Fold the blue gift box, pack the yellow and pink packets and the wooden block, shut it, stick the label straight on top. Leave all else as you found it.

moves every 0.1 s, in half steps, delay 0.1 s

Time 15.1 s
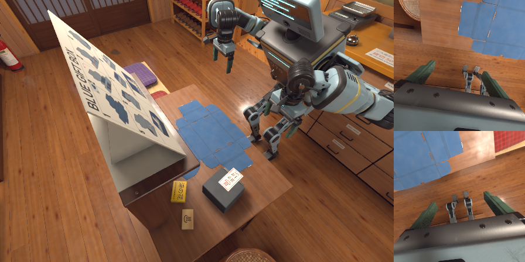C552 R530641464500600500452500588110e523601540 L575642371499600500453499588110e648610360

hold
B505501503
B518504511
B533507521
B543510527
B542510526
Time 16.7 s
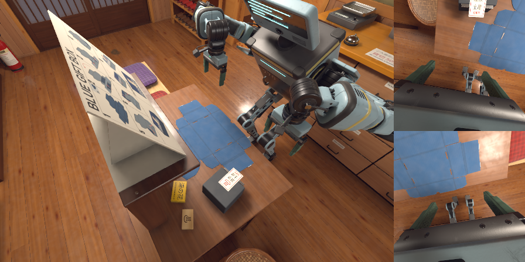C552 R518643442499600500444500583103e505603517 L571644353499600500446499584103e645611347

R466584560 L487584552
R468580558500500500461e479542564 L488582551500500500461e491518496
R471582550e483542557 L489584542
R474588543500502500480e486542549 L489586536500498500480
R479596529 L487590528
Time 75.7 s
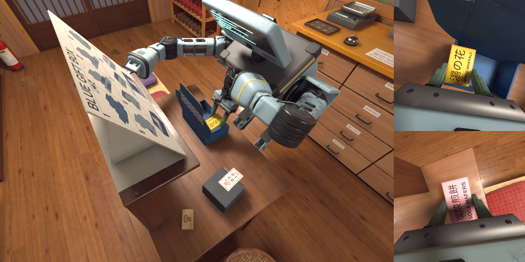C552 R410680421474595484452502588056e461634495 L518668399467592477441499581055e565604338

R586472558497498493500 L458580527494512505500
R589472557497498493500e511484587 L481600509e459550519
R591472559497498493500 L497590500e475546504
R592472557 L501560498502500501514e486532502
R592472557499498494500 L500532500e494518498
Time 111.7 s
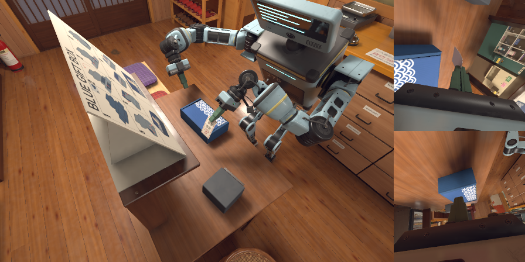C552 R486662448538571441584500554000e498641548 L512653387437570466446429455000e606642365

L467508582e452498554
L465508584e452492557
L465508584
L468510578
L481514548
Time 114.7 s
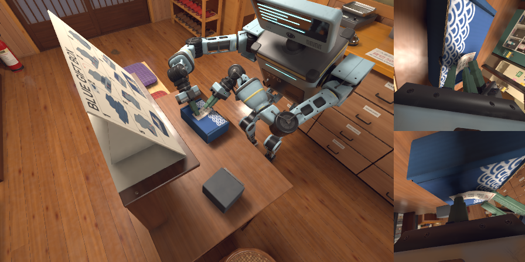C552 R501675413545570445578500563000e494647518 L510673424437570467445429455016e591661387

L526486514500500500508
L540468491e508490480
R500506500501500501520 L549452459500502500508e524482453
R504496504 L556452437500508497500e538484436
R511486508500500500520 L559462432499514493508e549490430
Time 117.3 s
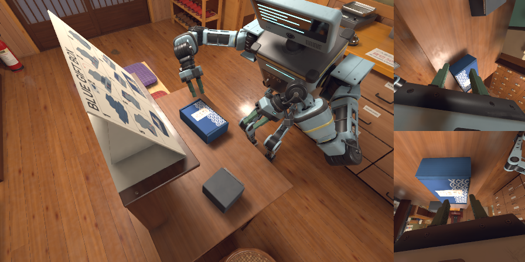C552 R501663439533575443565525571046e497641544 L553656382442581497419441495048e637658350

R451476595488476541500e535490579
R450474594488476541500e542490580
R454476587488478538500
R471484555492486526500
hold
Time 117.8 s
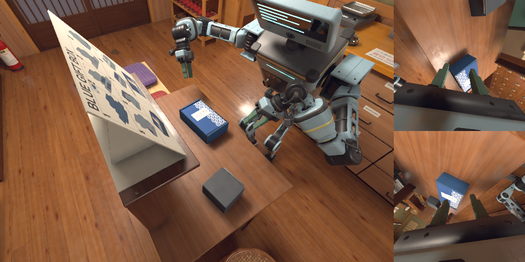C552 R486656466515577438532556577049e508638568 L553656382442581497419441495048e637658350

hold
hold
R500500500
hold
hold
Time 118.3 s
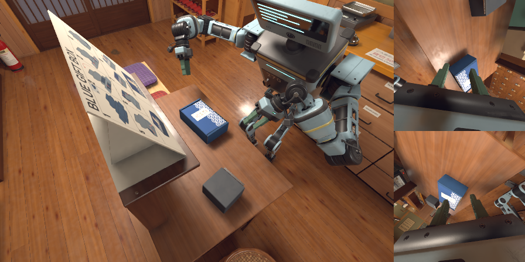C552 R486656467514577438530557577049e508638568 L553656382442581497419441495048e637658350

hold
hold
hold
hold
hold
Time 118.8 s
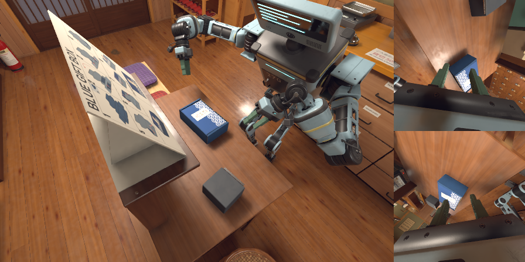C552 R486656467514577438530557577049e508638568 L553656382442581497419441495048e637658350

done
